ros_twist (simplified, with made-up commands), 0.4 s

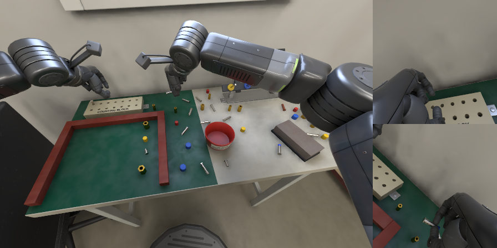R 572 113 82, -1 3 -100, 90 44 0, 0, tips 17 37 106, 19 54 108, 7 44 64, -9 41 57, -21 40 52. L 545 343 91, 21 -21 -96, -86 -51 -8, 11, tips 18 -28 107, 18 -65 108, 7 -43 74, -10 -40 66, -21 -39 59. Base. Camera 161 14 406, 64 9 -76, 12 -99 -2

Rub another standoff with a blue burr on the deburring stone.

right_twist: {linear: {x: -0.048, y: -0.253, z: 0.048}, angular: {x: 0.20, y: 0.10, z: 0.18}}
right_gripper: {position: 0.000}
right_thumb: {thumb_x: 0.000, thumb_y: 0.000, thumb_z: 0.000}
right_index: {index_x: 0.000, index_y: 0.000, index_z: 0.000}
right_middle: {middle_x: 0.000, middle_y: 0.002, middle_z: -0.002}
right_ring: {ring_x: -0.001, ring_y: 0.002, ring_z: -0.002}
right_little: {little_x: -0.001, little_y: 0.002, little_z: -0.002}
left_twist: {linear: {x: 0.000, y: -0.262, z: 0.069}, angular: {x: -0.47, y: -0.17, z: -0.56}}
left_gripper: {position: 0.012}
left_thumb: {thumb_x: 0.000, thumb_y: 0.000, thumb_z: 0.000}
left_index: {index_x: 0.000, index_y: 0.000, index_z: 0.000}
left_middle: {middle_x: 0.000, middle_y: 0.000, middle_z: 0.000}
left_ring: {ring_x: 0.000, ring_y: 0.000, ring_z: 0.000}
left_little: {little_x: 0.000, little_y: 0.000, little_z: 0.000}
cmd_vel: {linear: {x: 0.000, y: 0.000}, angular: {z: 0.000}}
